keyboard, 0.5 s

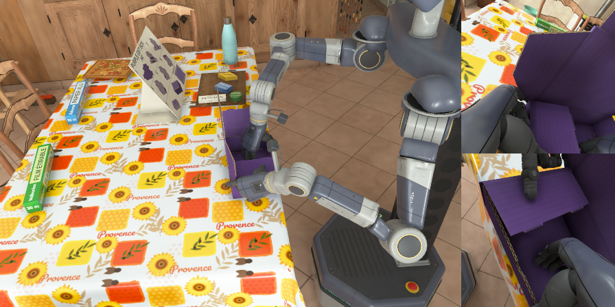R 52 800 983, 35 90 26, -72 44 -53, 72, tips 15 -2 124, 21 83 126, 4 87 125, -12 87 122, -27 88 109. L -17 760 836, -14 51 85, 94 -20 28, 73, tips 21 13 123, 14 -105 123, 6 -44 75, -10 -40 67, -21 -39 60. Base. Camera 1593, -5 62 78, 100 8 0

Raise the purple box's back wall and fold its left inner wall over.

L> a32 f10 s15 i7 q2 l1 x15 thumb -5 -3 0 index 0 -2 0
